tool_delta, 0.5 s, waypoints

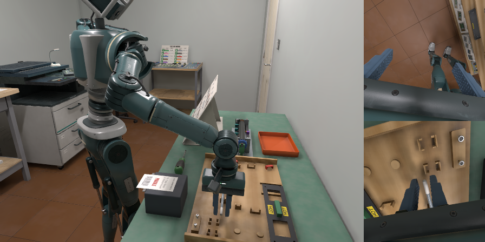R 109 490 579, 0 100 0, -98 0 20, 21. L -280 262 1588, 0 100 0, 62 0 -78, 110. Base. Camera 532, 0 35 94, 100 1 0

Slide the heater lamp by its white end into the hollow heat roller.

R499500507501500500479 L500500500
